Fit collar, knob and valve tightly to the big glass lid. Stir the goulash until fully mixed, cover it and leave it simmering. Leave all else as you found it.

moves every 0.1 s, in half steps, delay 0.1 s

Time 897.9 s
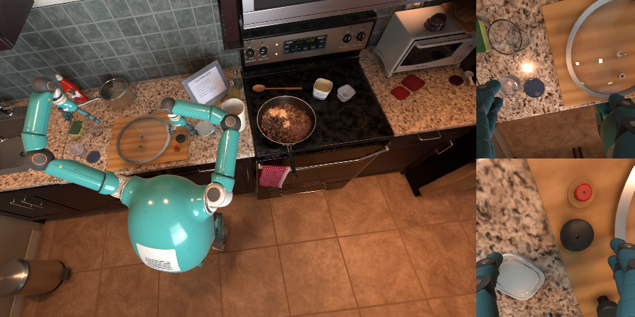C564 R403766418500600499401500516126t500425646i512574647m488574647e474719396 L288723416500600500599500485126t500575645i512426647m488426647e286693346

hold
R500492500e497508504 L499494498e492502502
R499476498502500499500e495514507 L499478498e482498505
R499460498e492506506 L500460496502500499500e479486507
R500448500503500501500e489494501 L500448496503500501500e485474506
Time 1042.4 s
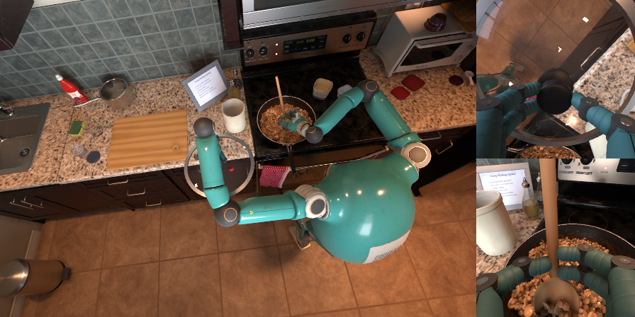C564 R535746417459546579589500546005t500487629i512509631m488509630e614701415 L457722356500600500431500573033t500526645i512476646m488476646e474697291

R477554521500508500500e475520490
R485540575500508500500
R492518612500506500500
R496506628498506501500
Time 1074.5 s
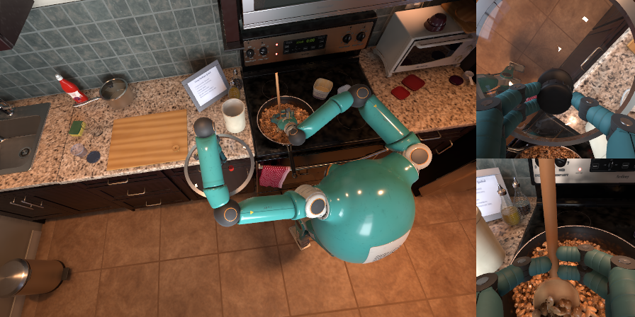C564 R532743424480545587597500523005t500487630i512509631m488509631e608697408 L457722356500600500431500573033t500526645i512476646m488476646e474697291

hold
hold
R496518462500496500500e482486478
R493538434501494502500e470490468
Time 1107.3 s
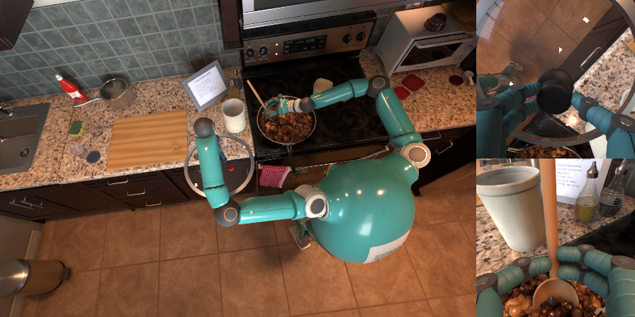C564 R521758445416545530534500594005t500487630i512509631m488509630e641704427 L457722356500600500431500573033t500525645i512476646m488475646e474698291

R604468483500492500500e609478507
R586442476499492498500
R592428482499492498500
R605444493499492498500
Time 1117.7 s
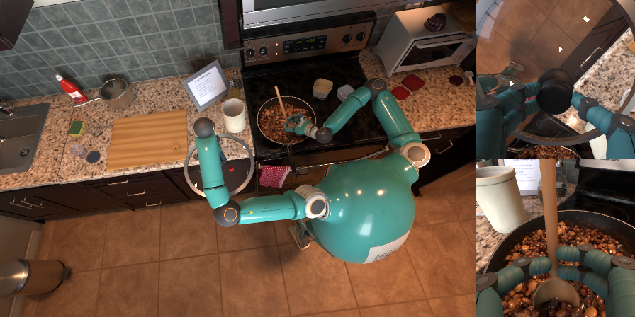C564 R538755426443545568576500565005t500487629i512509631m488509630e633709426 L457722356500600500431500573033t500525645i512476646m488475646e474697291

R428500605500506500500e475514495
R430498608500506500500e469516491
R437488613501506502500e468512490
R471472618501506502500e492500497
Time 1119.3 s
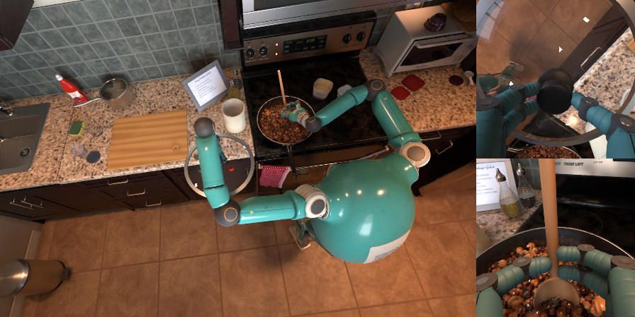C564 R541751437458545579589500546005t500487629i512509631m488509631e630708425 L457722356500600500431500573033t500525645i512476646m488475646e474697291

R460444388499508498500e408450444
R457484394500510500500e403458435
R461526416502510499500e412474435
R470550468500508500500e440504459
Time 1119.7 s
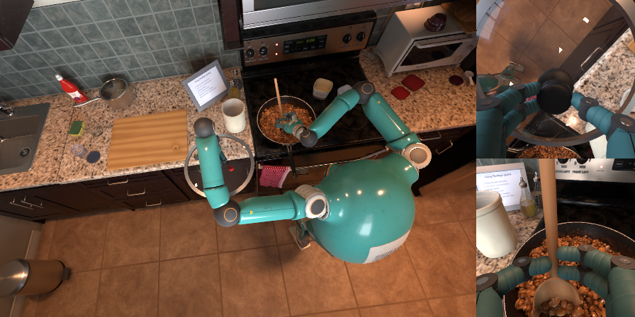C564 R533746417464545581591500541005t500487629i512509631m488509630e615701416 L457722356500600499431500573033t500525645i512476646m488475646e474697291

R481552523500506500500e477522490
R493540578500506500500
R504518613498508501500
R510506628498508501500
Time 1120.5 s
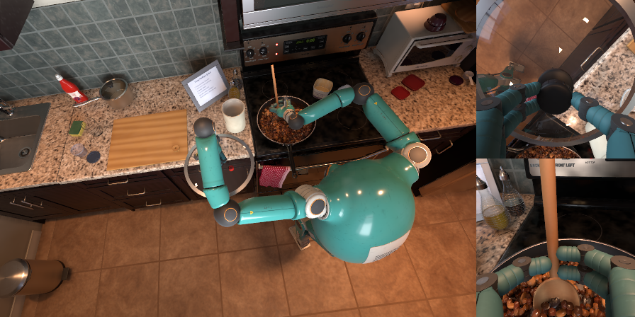C564 R532755454474546585595500530005t500487629i512509631m488509630e618706419 L457722356500600500431500573033t500525645i512476646m488475646e474697291

R581460587500506500500
R594474560501506502500
R590504535501508502500e571486520
R557534498500508500500e531504511
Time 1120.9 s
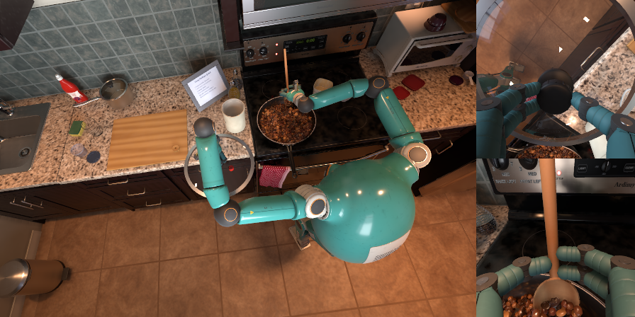C564 R551751472479545587597500524005t500487629i512509631m488509630e636703426 L458722356500600500431500573033t500525645i512476646m488475646e474697291

R519546459502508499500e490518503
R486536420502508499500e454514490
R465510397500508500500
R458500384500508500500
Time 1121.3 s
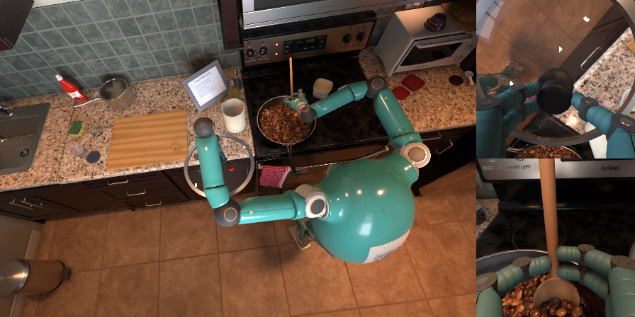C564 R550757457484545588598500518005t500487629i512509631m488509631e629705424 L457722356500600500431500573033t500525645i512476646m488475646e474697291

R457494387500508500500
R449466409500508500500
R437440431500508500500e424462440
R416432438500508500500e414456421
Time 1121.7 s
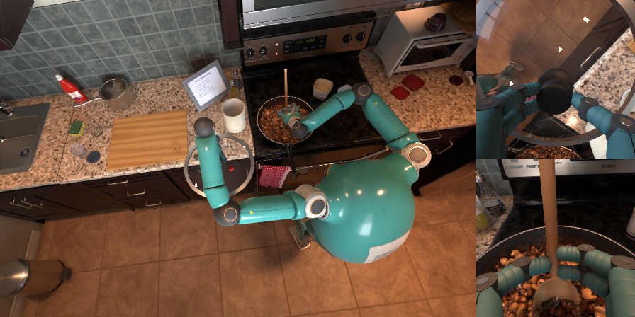C564 R539751437489545589599500513005t500487629i512509631m488509630e612702414 L457722356500600499431500573033t500525645i512476646m488475646e474697291

R400442437500508500500e409478410
R401482443500508500500
R418524459500508500500
R457552495500508500500
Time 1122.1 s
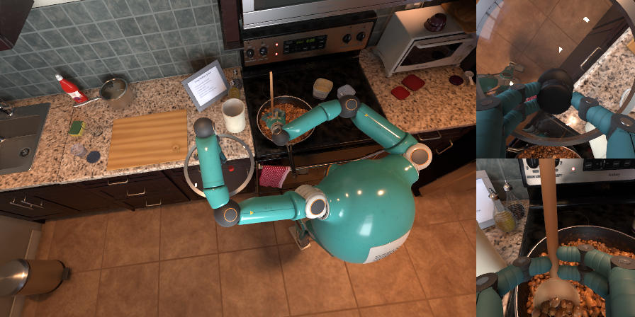C564 R521745426494545589600499507005t500487630i512509631m488509630e597701399 L457722356500600500431500573033t500525645i512476646m488475646e474697291

R498554535501506502500
R543538570501506502500
R574518590500506500500
R584506598498500501500
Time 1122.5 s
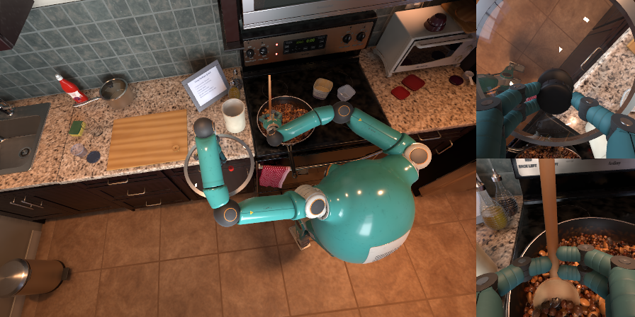C564 R526755438500545589600499500005t500487629i512509631m488509630e597708401 L457722356500600500431500573033t500525645i512476646m488475646e474697291

R583502596498494501500
R580500598500494500500
R574494595500494500500
R567476582500492500500
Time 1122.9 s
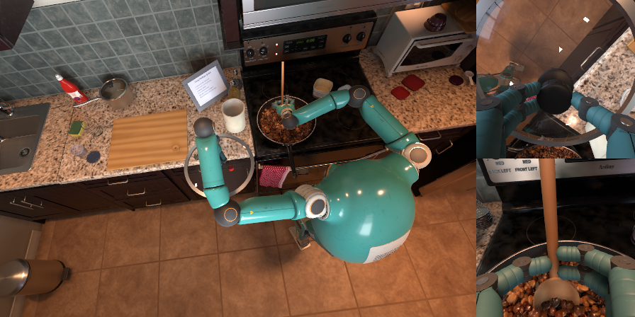C564 R540755457496545589600500504005t500487630i512509631m488509630e611705414 L457722356500600500431500573033t500525645i512476646m488475646e474697291

R555460564500492500500
R534468534
hold
R500500500
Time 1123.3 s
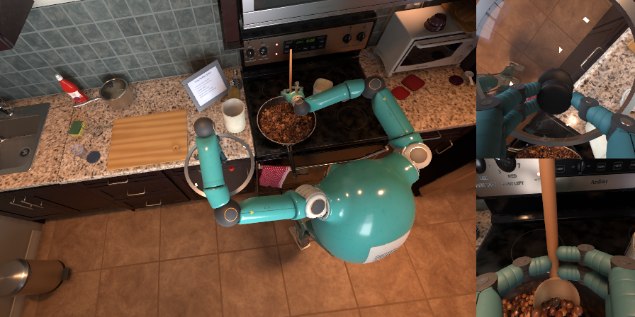C564 R550749468492545589600500509005t500487630i512509631m488509630e627700421 L458722356500600500431500573033t500525645i512476646m488475646e474697291

hold
hold
hold
hold
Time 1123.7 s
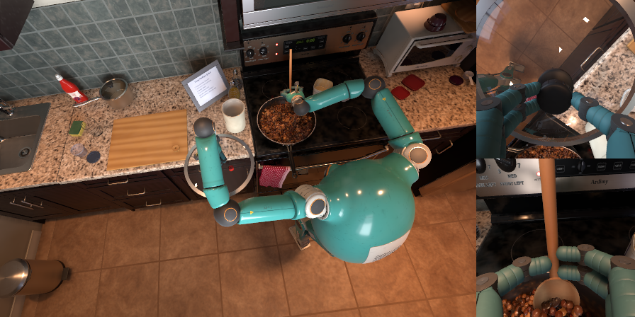C564 R550749468492545589600500509005t500487630i512509631m488509630e626700421 L457722356500600500431500573033t500525645i512476646m488475646e474697291

hold
R519506519500496500500
R535514534500492500500
R530534507500492500500
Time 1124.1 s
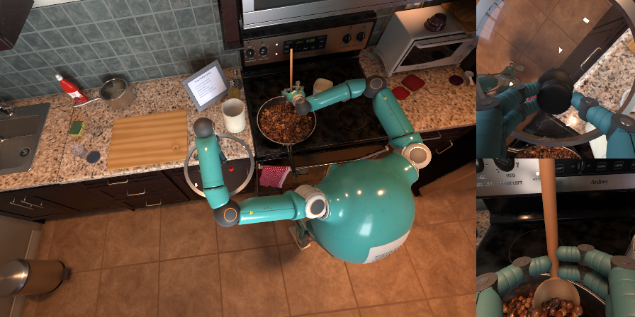C564 R554751472490545589599500511005t500487630i512509631m488509630e631701423 L457722356500600500431500573033t500525645i512476646m488475646e474697291

R508548462500492500500
R482534422501492502500
R462512396501492502500
R454500384500494500500
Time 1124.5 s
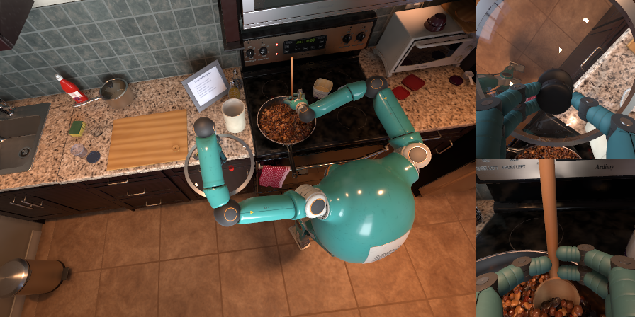C564 R551758457484545588598500518005t500487630i512509631m488509631e628703423 L457722356500600500431500573033t500525645i512476646m488475646e474697291

R453492387499494498500
R448466408500492500500e445476463
R446440426500492500500
R449432418500492500500
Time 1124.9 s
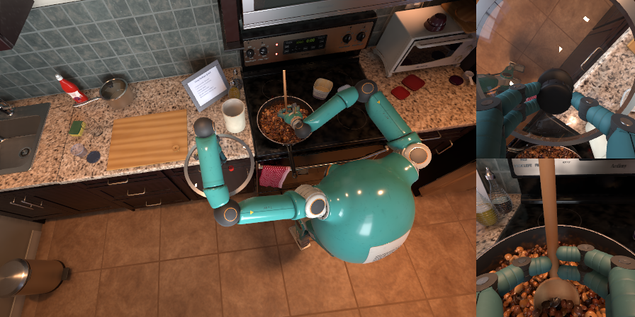C564 R541753438480545587597500522005t500487630i512509631m488509631e618701417 L457722356500600499431501573033t500525645i512476646m488475646e474697291

R457442403500492500500
R474484401500494500500
R488526416500494500500e458496463
R489550465500492500500e476500479
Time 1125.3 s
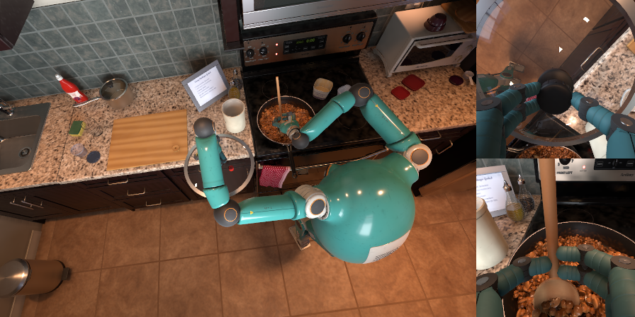C564 R533747416475545586596500528005t500487630i512509631m488509631e606695406 L457722356500600499431500573033t500525645i512476646m488475646e474698291

R484552522500492500500m500485490e494514501
R489540575498492501500e522520529
R499520611498492501500e548510545
R504508626498492501500
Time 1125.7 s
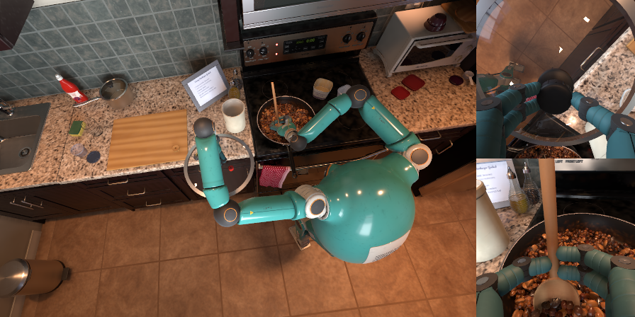C564 R530755426470545584594500533005t500487630i512509631m488509630e607697407 L457722356500600500431500573033t500525645i512476646m488475646e474697291

R502500627500492500500
R500498626500492500500
R499494620500492500500
R500474606500492500500
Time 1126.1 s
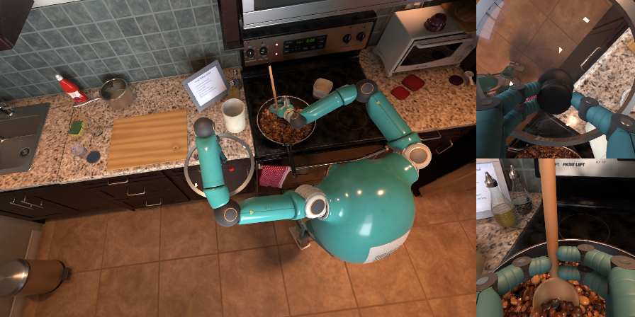C564 R530755453466546582592500538005t500487630i512509631m488509630e618700417 L457722356500600500431500573033t500525645i512476646m488475646e474698291

R504460590500492500500
R505474576501490502500e524498512
R509504561501492502500
R519532519501492502500
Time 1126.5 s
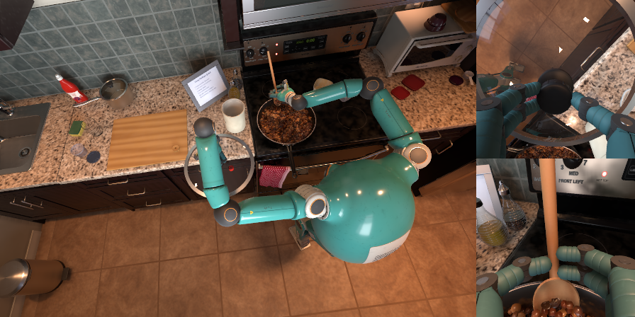C564 R531751474460545580590500545005t500487630i512509631m488509630e626701421 L457722356500600500431500573033t500525645i512476646m488475646e474698291

R528548472500492500500
R535536424500492500500
R535512394500492500500e526480502
R535498381500492500500e516472496
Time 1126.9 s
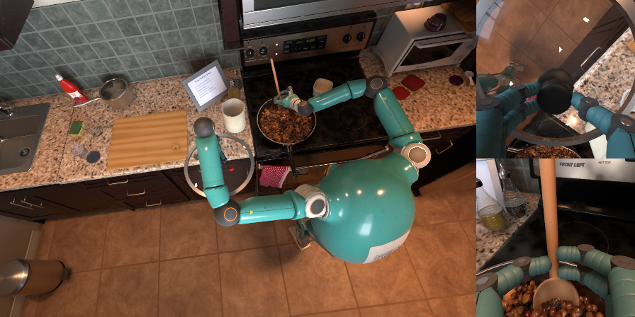C564 R536758464456545577587500549005t500487630i512509631m488509630e631703424 L457722356500600500431500573033t500525645i512476646m488475646e474698291

R532492382500494500500e507470492
R517470397500494500500e500464487
R502436407500492500500e495450478
R510434402499492498500e496446475
